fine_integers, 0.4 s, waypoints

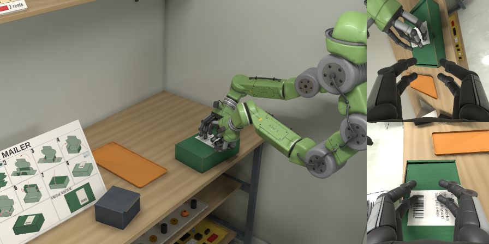R 613 -53 98, 16 68 -72, 98 -21 2, 44, tips 18 -30 147, 18 30 147, -18 28 145, -18 -30 146. L 525 41 167, 58 -33 -74, -65 36 -67, 45, tips 18 31 147, 18 -30 147, -18 -30 147, -18 30 147. Base. Camera -203 1471 1091, 46 -75 -47, -84 -54 3
61285,-5344,9777,-19776,-16128,-8179,4392,1825,-3014,14650,1842,2978,14682,-1842,2795,14538,-1842,-2996,14623,52512,4094,16661,-13410,22718,-8728,4482,1815,3063,14686,1842,-3019,14660,-1842,-3029,14684,-1842,2988,14680,0,0,0

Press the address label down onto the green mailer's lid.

60358,-8678,10948,-19794,-16038,-7939,4419,1827,-2965,14702,1842,3003,14687,-1842,3095,14738,-1842,-2976,14736,52774,4064,16510,-13425,22736,-8712,4494,1816,3086,14711,1842,-3040,14700,-1842,-3045,14698,-1842,3011,14686,-3,4,-1
